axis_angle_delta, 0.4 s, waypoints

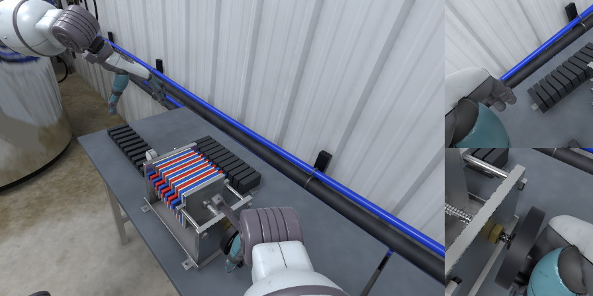R 574 -269 49, -35 22 -91, 94 7 -34, 0, tips 21 51 152, 25 70 157, 9 56 78. L 613 233 234, 1 0 -100, -99 14 -1, 119, tips 21 20 148, 30 -136 150, 5 -136 151. Base. Camera 323 -443 605, 57 57 -59, 74 -66 9

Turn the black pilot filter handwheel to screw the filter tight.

right position: -0.1 -3.2 0.9; rotation: 0.48 -0.86 0.16 0.7; thumb: 0.0 -0.5 -0.1; index: 0.0 0.4 -0.2; middle: 0.0 0.0 0.2
left position: -0.1 0.0 0.1; thumb: 0.0 0.0 0.0; index: 0.0 0.0 -0.1; middle: 0.0 0.0 0.0
base: 0.0 0.0 0.0
